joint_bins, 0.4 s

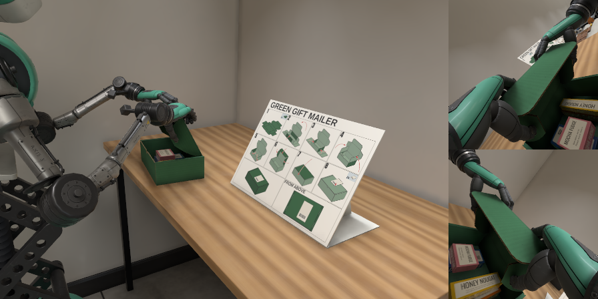R joints 27 31 -27 117 39 -44 2, 546 -44 946, 44 36 -82, 64 51 57, 64, tips 13 7 124, 21 86 125, 4 84 125, -13 84 121, -27 86 109. L joints 26 22 -6 105 70 -60 -40, 564 110 950, 37 -45 -82, -49 65 -58, 63, tips 13 -8 124, 21 -86 125, 4 -84 125, -13 -85 122, -27 -83 111. Torso joints 240. Base. Camera 87 -1094 1265, 49 81 -32, 86 -51 1

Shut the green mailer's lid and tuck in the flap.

109 137 130 134 127 143 125 113 127 132 128 127 125 128 128 127 128 128 126 128 128 126 128 111 130 135 131 136 132 113 121 127 128 128 128 127 129 128 129 128 128 131 128 128 128 128 128 128 128 128
